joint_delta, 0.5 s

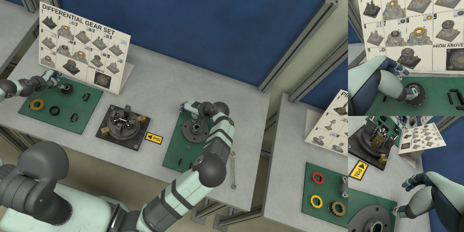R joints 137 27 1 80 -26 -46 -64, 569 -251 1020, 2 2 -100, 43 90 3, 48, tips 13 9 104, 20 69 105, 5 70 105, -8 34 55. L joints 126 69 35 107 20 14 -18, 566 324 934, 30 -54 -79, -87 -50 1, 22, tips 13 -15 104, 13 -63 105, 5 -37 62, -8 -34 56. Torso joints 714. Base. Camera 33 -221 2039, 45 2 -89, 31 -94 13

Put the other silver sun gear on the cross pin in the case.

R297557597221423279418501t500500500i500500500m500500500r500500500 L501501500504502505504500t500500500i500499500m500500500r500500501 B500500500
